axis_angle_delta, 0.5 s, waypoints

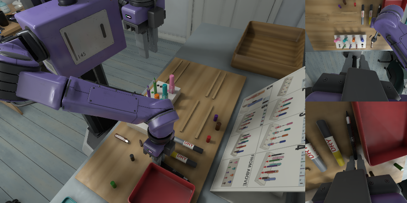R 577 -132 28, 2 -14 -99, 11 -98 14, 11. L 454 -9 331, 0 0 -100, -1 -100 0, 24. Base. Camera 773 -312 610, -49 46 -74, 74 67 -7

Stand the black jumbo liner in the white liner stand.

right position: -2.9 3.0 8.6; rotation: 0.73 -0.10 0.67 30.8; gripper: 0.0
left position: 0.0 0.0 0.1
base: 0.0 0.0 0.0
